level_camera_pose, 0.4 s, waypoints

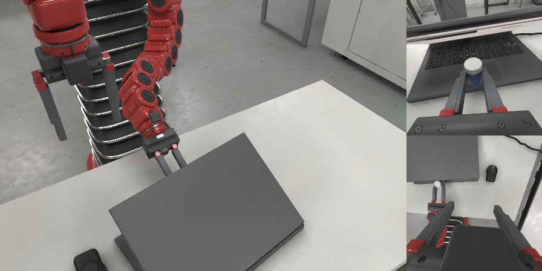R -190 365 449, 0 100 0, -86 0 -51, 80. L -51 629 543, 49 42 -76, -84 1 -54, 26. Camera 1439, -1 66 75, 100 1 0
R452591362500600500414500449080 L487657386549542424416501446026

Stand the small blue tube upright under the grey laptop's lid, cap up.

L485657383548542423415500447018
